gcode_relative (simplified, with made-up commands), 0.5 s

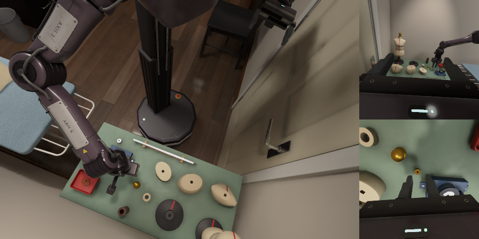R 321 -477 62, 0 0 -100, -77 -64 0, 28. L 326 149 483, 40 -91 -7, -91 -41 10, 110. Base. Camera 500 -417 886, -26 31 -92, 63 77 8

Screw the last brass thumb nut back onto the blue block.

T1 G91 G1 X2.8 Y0.3 Z-21.9 A0.1 B0.5 C23.7 S27.6
